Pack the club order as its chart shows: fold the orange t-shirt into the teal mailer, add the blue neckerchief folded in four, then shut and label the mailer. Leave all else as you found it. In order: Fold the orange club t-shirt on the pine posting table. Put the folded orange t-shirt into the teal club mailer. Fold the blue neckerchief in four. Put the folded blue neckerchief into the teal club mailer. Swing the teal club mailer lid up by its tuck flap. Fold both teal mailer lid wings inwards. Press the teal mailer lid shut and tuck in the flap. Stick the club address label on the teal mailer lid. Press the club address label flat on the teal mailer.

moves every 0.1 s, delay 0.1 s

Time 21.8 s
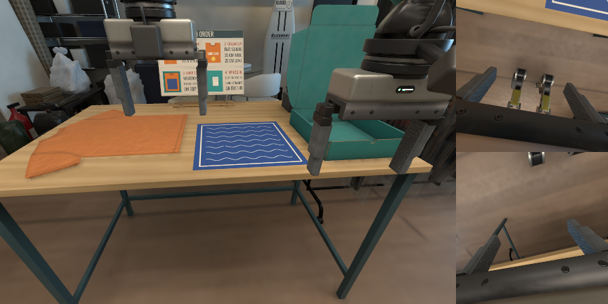C530 R544542310500600500400500497110e605500273 L474530333500600500600500503110e424487282 E498530

hold
R500498500 L500498500
R500494500e500494500 L500494500e500494500
R500489500e500488500 L500489500e500488500
R500484500e500483500 L500484500e500483500
R500480500e500481500 L500480500e500481500
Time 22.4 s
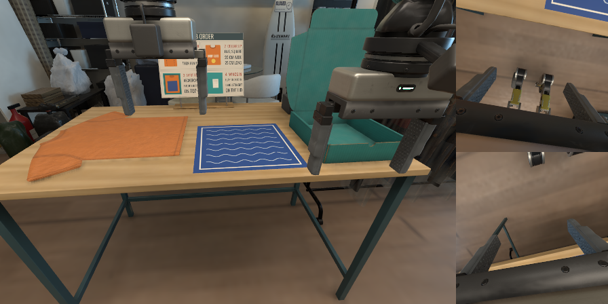C530 R544542310500600500400500497110e605500273 L473530333500600500600500503110e424488282 E498530

R500476500e499479500 L500476500e501479500
R500476500e499479500 L500476500e501479500
R500477500e499479500 L500477500e501479500
R500479500e500479500 L500479500e500480500
R500480500e500480500 L500480500e500480500
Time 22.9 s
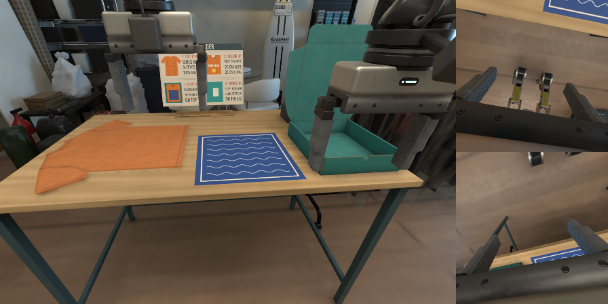C530 R544541310500600500400500497110e604499273 L474528333500600500600500503110e424487282 E498530

R500481500e500481500 L500482500e499480500
R500481500e500480500 L500481500e500480500
R500481500e500480500 L500481500e500480500
R500481500e500480500 L500480500e500480500
R500480500e500480500 L500480500e500480500
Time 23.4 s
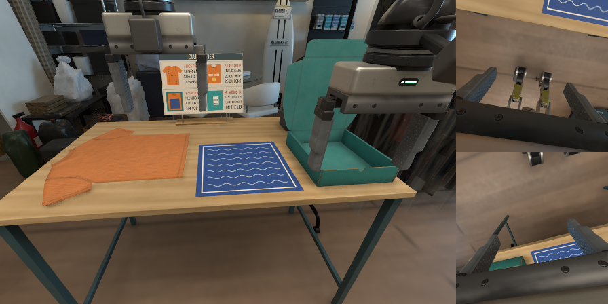C530 R544541310500600500400500497110e604500273 L474528333500600500600500503110e424488282 E498530

R500479500e500480500 L500480500e500480500
R500480500e500480500 L500480500e500480500
R500481500e500480500 L500480500e500480500
R500481500e500480500 L500480500e500480500
R500481500e500480500 L500481500e500480500
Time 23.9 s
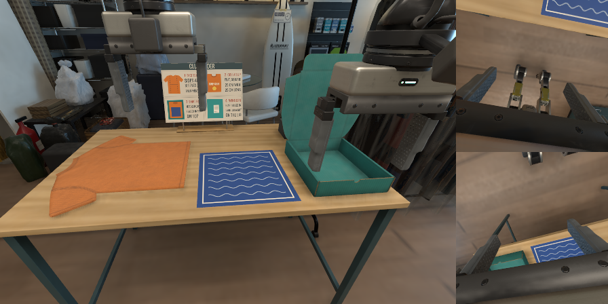C530 R544541310500600500400500497110e604500273 L474528333500600500600500503110e424488282 E498530

R500480500e500480500 L500480500e500480500
R500480500e500480500 L500480500e500480500
R500482500e501481500 L500483500e499481501
R500488500e501483501 L500488500e498483501
R500494500e501490501 L500494500e498489501
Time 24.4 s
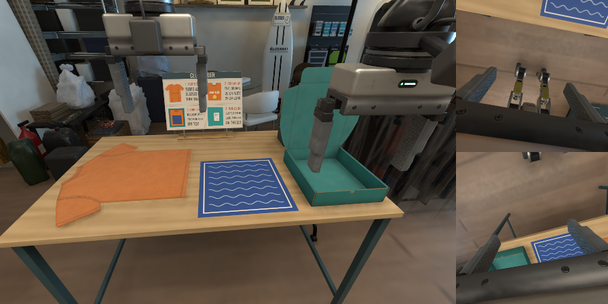C530 R544541310500600500400500497110e605500273 L474529333500600500600500503110e424488282 E498530

R500498500
hold
hold
L500498500
hold
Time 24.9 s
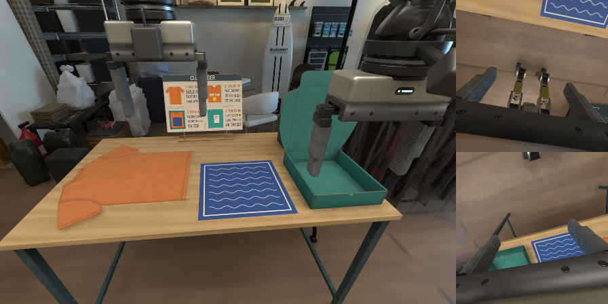C530 R544543310500600500400500497110e605500273 L473530333500600500600500503110e424488282 E498530

E500507
E501529
E503561
E504592
E505611
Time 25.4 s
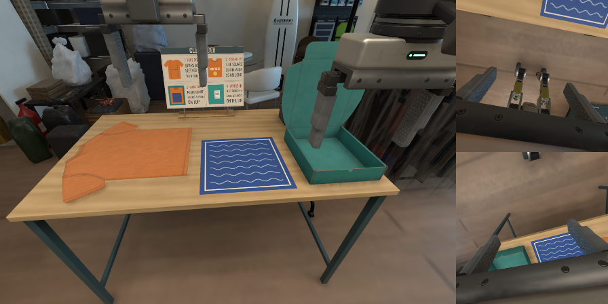C539 R544539310500600500400500498110e605497274 L474527334500600500600500502110e424484284 E499539

E505611
E504593
E503559
hold
hold
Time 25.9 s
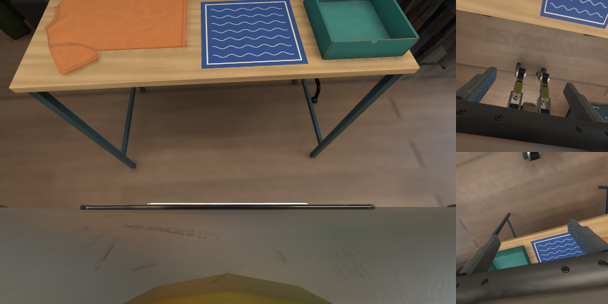C567 R546531315500600500400500500110e606488277 L477518340500600500600500500110e425476291 E500567

hold
hold
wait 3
B501500504
B502500513
B504500523
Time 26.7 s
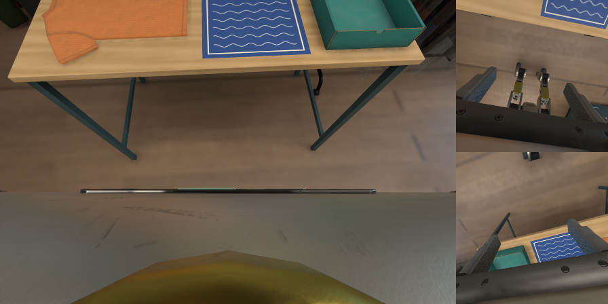C569 R546531316500600500400500500110e606488278 L477518341500600500600500500110e425476292 E500569

B506500533
R499500501 B508500542
L499500500 B509501550
B511501557
L498500500 B512501564
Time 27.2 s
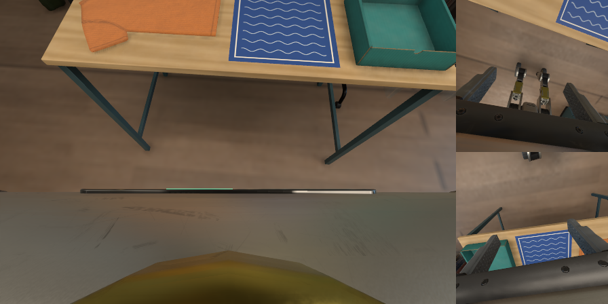C569 R546531316500600500400500500110e607488275 L477518341500600500600500500110e427476293 E500569

B513500569
R499500500 B513501573
B514501577
B514501579
B514501579
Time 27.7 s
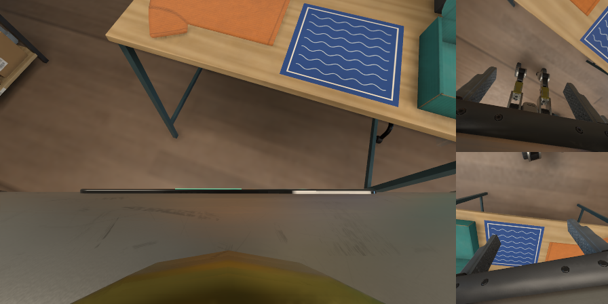C569 R546531316500600500400500500110e607488274 L476518341500600500600500500110e427476293 E500569

B514501578
B514501576
B514501572
B513501568
B511501563
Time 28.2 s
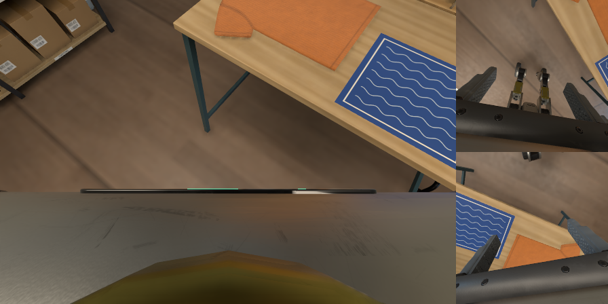C569 R546531316500600500400500500110e607488274 L476518341500600500600500500110e427476293 E500569

B510501556
B509500548
R501500500 L501500500 B507500540
B505500531
B504500522
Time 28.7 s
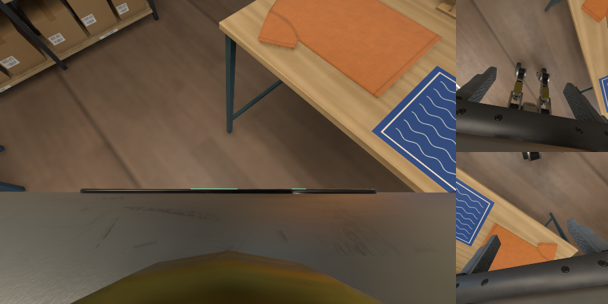C569 R546531316500600500400500500110e606488276 L476518341500600500600500500110e426476292 E500569

L501500500 B502500512
R501500500 B503500504
B511500500
R501500500 B524500499
B538500500
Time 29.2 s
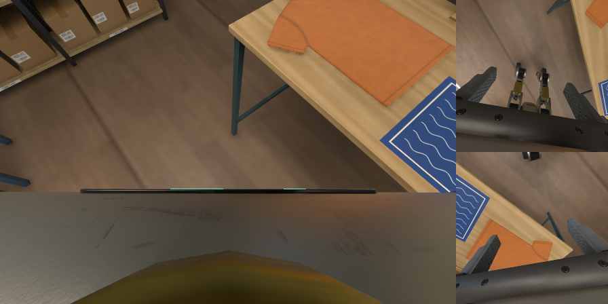C568 R546530316500600501400500500110e606488277 L477518341500600500600500500110e425476291 E500569

B549500501
B556500501
B560500501
B561500501
B559500501
